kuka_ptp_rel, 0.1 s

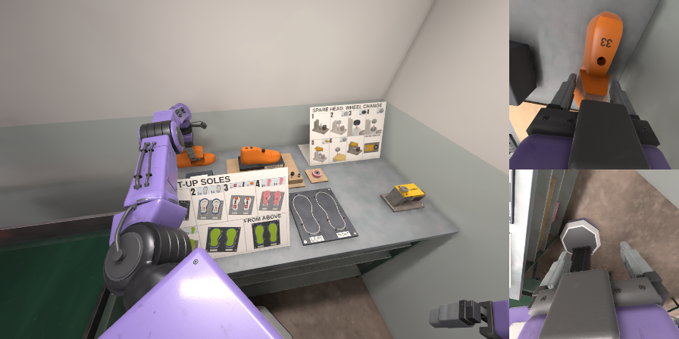R joints 152 67 45 135 -33 -103 90, 354 -235 231, 0 0 -100, 0 -100 0, 94. L joints 113 55 -17 33 21 -82 114, 413 756 83, 0 0 -100, 57 82 0, 64. Torso joints 779. Base. Head 41 45. Camera 111 54 647, 53 47 -71, 66 -75 0

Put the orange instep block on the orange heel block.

R: PTP_REL {A1 0.03, A2 -0.05, A3 0.03, A4 0.03, A5 0.03, A6 0.01, A7 0.05}
L: PTP_REL {A1 -1.62, A2 0.16, A3 0.88, A4 -0.81, A5 0.45, A6 0.17, A7 -0.24}
L: GRIP(54.5)
